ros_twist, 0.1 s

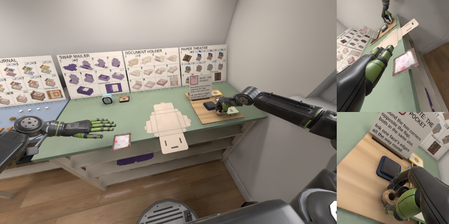R 523 -435 833, 1 0 -100, 100 -10 0, 27, tips 15 24 124, 24 67 126, 7 67 125, -10 43 56, -22 41 51. L 468 259 840, 6 -28 -96, -17 94 -29, 30, tips 56 -103 75, 27 -143 97, 4 -154 101, -18 -145 98, -40 -123 85. Base. Head -12 44. Camera 102 -18 1316, 70 -15 -70, -21 -98 0

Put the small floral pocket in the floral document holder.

right_twist: {linear: {x: 0.000, y: 0.000, z: 0.000}, angular: {x: 0.00, y: 0.00, z: 0.00}}
right_gripper: {position: 0.033}
right_thumb: {thumb_x: 0.000, thumb_y: -0.025, thumb_z: 0.001}
right_index: {index_x: 0.000, index_y: 0.020, index_z: 0.000}
right_middle: {middle_x: 0.000, middle_y: 0.024, middle_z: 0.000}
right_ring: {ring_x: 0.000, ring_y: 0.000, ring_z: 0.000}
right_little: {little_x: 0.000, little_y: 0.000, little_z: 0.000}
left_twist: {linear: {x: 0.000, y: 0.000, z: 0.000}, angular: {x: 0.00, y: 0.00, z: 0.00}}
left_gripper: {position: 0.030}
left_thumb: {thumb_x: 0.000, thumb_y: 0.000, thumb_z: 0.000}
left_index: {index_x: 0.000, index_y: 0.000, index_z: 0.000}
left_middle: {middle_x: 0.000, middle_y: 0.000, middle_z: 0.000}
left_ring: {ring_x: 0.000, ring_y: 0.000, ring_z: 0.000}
left_little: {little_x: 0.000, little_y: 0.000, little_z: 0.000}
cmd_vel: {linear: {x: 0.000, y: 0.000}, angular: {z: 0.00}}
head: {pan: 0.00, tilt: 0.00}
